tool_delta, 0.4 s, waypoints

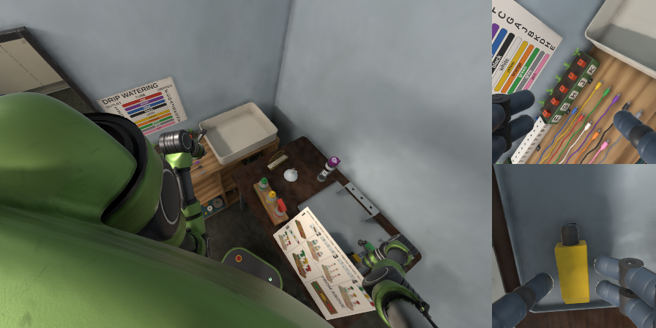R 553 1008 57, 0 100 0, 86 0 52, 35, tips 0 -26 145, 12 25 146, -12 25 146. L -237 630 489, -32 62 72, 72 65 -25, 66, tips 0 42 145, 12 -41 147, -12 -41 146. Base. Camera 1069, 0 86 52, 100 0 0

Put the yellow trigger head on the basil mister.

R500500500500500500486t500507500i500492500m500493500 L500500500500500500501t500501500i500500500m500500500 B500500500
